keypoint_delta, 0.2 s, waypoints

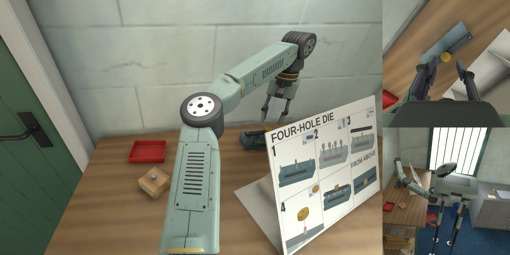R 303 335 523, 0 100 0, 84 0 -54, 46. Base. Camera 1352, 0 59 81, 100 0 0

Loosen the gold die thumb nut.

R502503501504501504497501495 B500501500
